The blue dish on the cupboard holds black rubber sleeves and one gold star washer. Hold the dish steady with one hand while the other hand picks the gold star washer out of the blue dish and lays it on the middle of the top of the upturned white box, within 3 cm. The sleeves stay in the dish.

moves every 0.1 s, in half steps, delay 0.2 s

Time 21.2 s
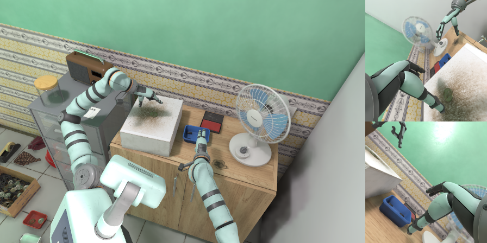C545 R536708426509570571509428569081t513489603i518589604m503590605e553708309 L479689464523595523403524496060t513511603i513412604m505463562e392700441

hold
hold
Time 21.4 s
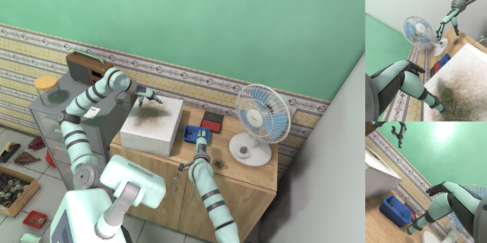C545 R536708426509570571509428569081t513489603i518589604m503590605e553708309 L479689464523595523403524496060t513511603i513412604m505463562e392700441

hold
hold
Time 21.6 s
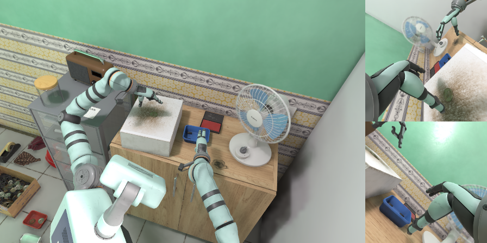C545 R536708426509570571509428569081t513489603i518589604m503590605e553708309 L479689464523595523403524496060t513511603i513412604m505463562e392700441

done
